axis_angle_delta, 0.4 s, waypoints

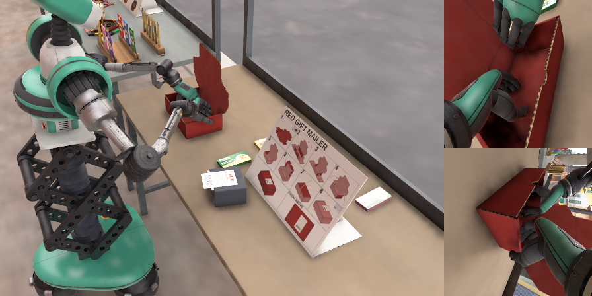R 522 -122 68, 77 -12 -63, 6 99 -11, 31, tips 15 23 124, 21 70 125, 4 70 125, -12 71 121, -28 73 109. L 501 33 17, 1 0 -100, -67 74 -1, 46, tips 15 -15 124, 21 -77 125, 4 -76 125, -13 -79 121, -27 -80 109. Base. Camera -134 -1527 1111, 36 71 -61, 89 -46 0

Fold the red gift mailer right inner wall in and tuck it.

right position: -0.2 -0.4 2.5; rotation: 0.29 0.95 0.07 0.1; gripper: 3.3; thumb: 0.0 -0.1 0.0; index: 0.0 0.0 0.0; middle: 0.0 0.0 0.0; ring: 0.0 0.0 0.0; little: 0.0 0.2 0.0
left position: 0.0 -0.4 -0.6; rotation: 0.43 -0.67 -0.60 0.3; gripper: 4.4; thumb: 0.0 -0.1 0.1; index: 0.0 -0.2 0.1; middle: 0.0 -0.4 0.1; ring: 0.0 -0.2 0.0; little: 0.0 -0.3 0.0
base: 0.0 0.0 0.0
